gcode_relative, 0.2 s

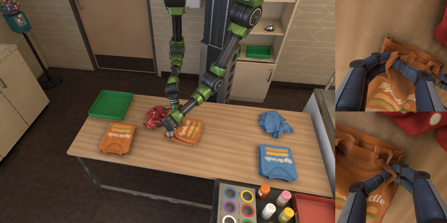R 405 10 25, 3 3 -100, -64 -77 -4, 0, tips 0 -7 141, 12 6 144, -12 6 144. L 525 56 30, -6 -6 -100, -71 -70 8, 0, tips 0 6 141, 12 -9 144, -12 -8 144. Base. Camera 1169 664 1190, -50 -47 -73, -64 77 -6

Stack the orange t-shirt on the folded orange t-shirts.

T2 G91 G1 X1.7 Y2.0 Z-0.2 A-1.1 B0.9 C-0.8 S0.0
T2 M100 (thumb) 0.0 7.2 4.4
T2 M100 (index) 0.0 -5.9 3.2
T2 M100 (middle) 0.0 -6.1 3.3
